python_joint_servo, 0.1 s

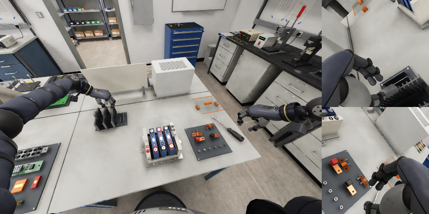R joints 112 105 -113 122 97 -56 -21, 390 -400 243, 0 0 -100, 82 57 0, 27, tips 15 26 124, 24 68 125, 6 68 125, -10 40 66, -21 39 60. L joints 78 42 -92 51 130 -68 -84, 627 296 150, 1 -4 -100, -17 98 -4, 18, tips 15 -30 124, 24 -63 125, 7 -63 125, -10 -41 66, -21 -39 59. Torso joints 866. Base. Camera 129 -4 676, 67 -4 -74, -5 -100 0
right.servo_j([1.951, 1.829, -1.978, 2.122, 1.688, -0.971, -0.364])
right.gripper.move(0.027)
right.move_thumb(0.015, 0.026, 0.124)
right.move_index(0.024, 0.068, 0.125)
right.move_middle(0.006, 0.068, 0.125)
right.move_ring(-0.010, 0.040, 0.066)
right.move_little(-0.021, 0.039, 0.060)
left.servo_j([1.360, 0.740, -1.599, 0.882, 2.261, -1.193, -1.472])
left.gripper.move(0.018)
left.move_thumb(0.015, -0.030, 0.124)
left.move_index(0.024, -0.063, 0.125)
left.move_middle(0.007, -0.063, 0.125)
left.move_ring(-0.010, -0.041, 0.066)
left.move_little(-0.021, -0.039, 0.059)
torso.move(0.866)
base.move(0.000, 0.000, 0.000)

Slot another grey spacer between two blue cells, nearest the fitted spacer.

right.gripper.move(0.028)
right.move_thumb(0.015, 0.025, 0.124)
left.servo_j([1.362, 0.736, -1.617, 0.875, 2.274, -1.185, -1.481])
left.gripper.move(0.023)
left.move_thumb(0.015, -0.027, 0.124)
left.move_index(0.024, -0.066, 0.125)
left.move_middle(0.007, -0.066, 0.125)
left.move_ring(-0.010, -0.041, 0.065)
